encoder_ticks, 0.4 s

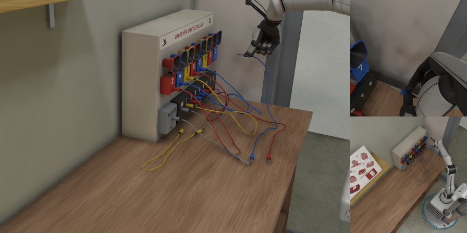R joints 35 23 76 -28 57 52, 665 -425 222, 38 18 -91, 5 -98 -18, 0, tips 24 52 154, 26 79 157, 9 64 89, -14 61 80, -31 59 72. Torso joints 425. Base. Camera 166 1379 684, 38 -84 -37, -90 -43 4
2449,2313,2915,1724,2694,2642,0,24,52,154,26,79,157,9,64,89,-14,61,80,-31,59,72,425,0,0,2048

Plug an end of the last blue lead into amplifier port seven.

2412,2399,2928,1717,2583,2739,0,26,64,149,28,67,150,9,64,89,-14,61,79,-30,59,73,425,0,0,2048
